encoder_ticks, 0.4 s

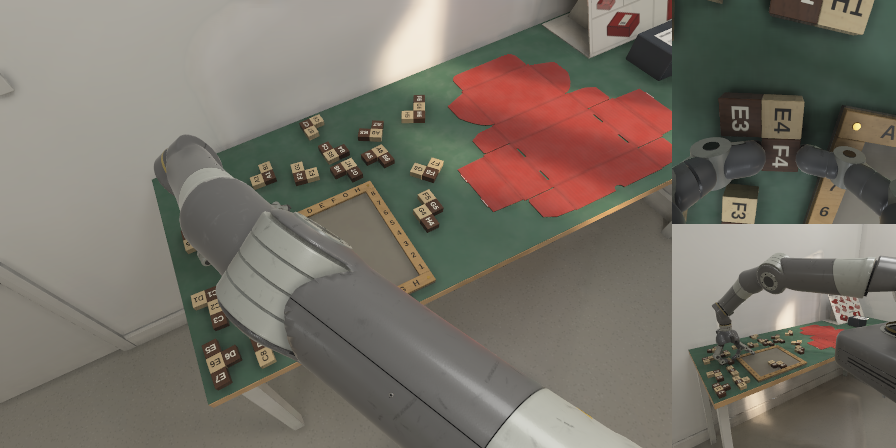R joints -39 80 -26 43 8 72 72, 705 367 17, 1 -2 -100, 32 -95 2, 21, tips 0 -26 159, 30 124 157, 0 19 161, -30 124 157. Torso joints 818. Base. Camera 199 199 775, 56 -4 -83, -25 -96 -12
1599,2960,1758,2541,2135,2863,2868,21,0,-26,159,30,124,157,0,19,161,-30,124,157,818,0,0,2048

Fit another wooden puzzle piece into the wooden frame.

1594,2920,1758,2574,2125,2873,2846,6,0,-18,155,30,111,168,0,7,154,-30,111,168,818,0,0,2048
